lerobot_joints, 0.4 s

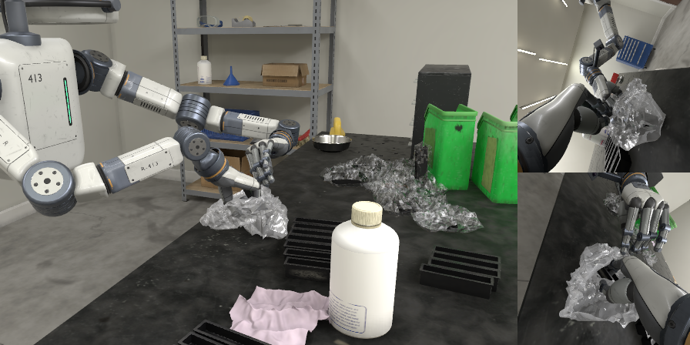R joints 49 3 -52 76 43 -66 -14, 496 104 32, 11 -1 -99, 45 89 4, 30, tips 20 58 116, 21 107 124, 4 97 125, -10 40 66, -21 39 60. L joints 56 34 -39 34 130 -97 -132, 518 178 97, 34 -69 -64, 41 72 -56, 0, tips 13 -41 124, 23 -50 126, 3 -46 124, -12 -47 122, -28 -84 109. Torso joints 498. Camera 890 -741 425, -37 88 -29, 92 38 -1
{"right_j1.pos": 48.9, "right_j2.pos": 3.3, "right_j3.pos": -52.4, "right_j4.pos": 76.3, "right_j5.pos": 42.9, "right_j6.pos": -65.6, "right_j7.pos": -13.7, "right_grip.pos": 31, "right_thumb_x.pos": 19.5, "right_thumb_y.pos": 57.5, "right_thumb_z.pos": 116.3, "right_index_x.pos": 21.4, "right_index_y.pos": 107.2, "right_index_z.pos": 123.6, "right_middle_x.pos": 4.0, "right_middle_y.pos": 97.4, "right_middle_z.pos": 125.4, "right_ring_x.pos": -9.6, "right_ring_y.pos": 40.3, "right_ring_z.pos": 65.9, "right_little_x.pos": -21.2, "right_little_y.pos": 39.1, "right_little_z.pos": 59.9, "left_j1.pos": 55.8, "left_j2.pos": 34.2, "left_j3.pos": -39.5, "left_j4.pos": 33.6, "left_j5.pos": 129.8, "left_j6.pos": -97.2, "left_j7.pos": -132.2, "left_grip.pos": 0, "left_thumb_x.pos": 12.7, "left_thumb_y.pos": -41.0, "left_thumb_z.pos": 123.7, "left_index_x.pos": 22.6, "left_index_y.pos": -50.2, "left_index_z.pos": 125.6, "left_middle_x.pos": 3.1, "left_middle_y.pos": -45.7, "left_middle_z.pos": 124.3, "left_ring_x.pos": -12.3, "left_ring_y.pos": -46.9, "left_ring_z.pos": 122.0, "left_little_x.pos": -27.7, "left_little_y.pos": -83.7, "left_little_z.pos": 109.4, "t1.pos": 497.8}

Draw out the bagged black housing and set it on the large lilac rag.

{"right_j1.pos": 46.3, "right_j2.pos": 4.8, "right_j3.pos": -51.5, "right_j4.pos": 77.9, "right_j5.pos": 43.1, "right_j6.pos": -61.0, "right_j7.pos": -15.1, "right_grip.pos": 28, "right_thumb_x.pos": 19.6, "right_thumb_y.pos": 56.9, "right_thumb_z.pos": 116.2, "right_index_x.pos": 21.3, "right_index_y.pos": 101.1, "right_index_z.pos": 124.8, "right_middle_x.pos": 4.4, "right_middle_y.pos": 98.0, "right_middle_z.pos": 125.5, "right_ring_x.pos": -9.7, "right_ring_y.pos": 40.3, "right_ring_z.pos": 65.2, "right_little_x.pos": -20.5, "right_little_y.pos": 39.1, "right_little_z.pos": 59.1, "left_j1.pos": 55.8, "left_j2.pos": 34.2, "left_j3.pos": -39.5, "left_j4.pos": 33.6, "left_j5.pos": 129.8, "left_j6.pos": -97.2, "left_j7.pos": -132.2, "left_grip.pos": 0, "left_thumb_x.pos": 17.3, "left_thumb_y.pos": -60.5, "left_thumb_z.pos": 115.7, "left_index_x.pos": 19.6, "left_index_y.pos": -35.7, "left_index_z.pos": 119.7, "left_middle_x.pos": 4.5, "left_middle_y.pos": -41.2, "left_middle_z.pos": 121.8, "left_ring_x.pos": -12.3, "left_ring_y.pos": -47.0, "left_ring_z.pos": 122.0, "left_little_x.pos": -27.7, "left_little_y.pos": -83.8, "left_little_z.pos": 109.3, "t1.pos": 497.8}
